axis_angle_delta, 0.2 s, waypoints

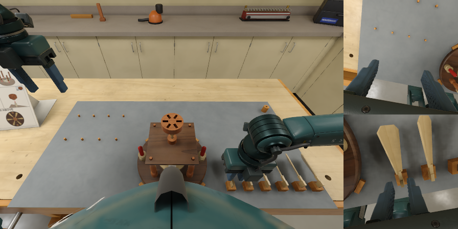R 271 -191 77, -3 0 -100, 0 -100 0, 22. L 424 328 290, 0 0 -100, -1 -100 0, 70. Base. Head 0 47. Camera 109 0 523, 68 0 -73, 0 -100 0

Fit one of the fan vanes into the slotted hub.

right position: 0.0 0.0 -0.2
left position: 0.0 0.0 0.1; rotation: 0.63 -0.42 0.65 0.1
base: -0.1 0.0 0.0
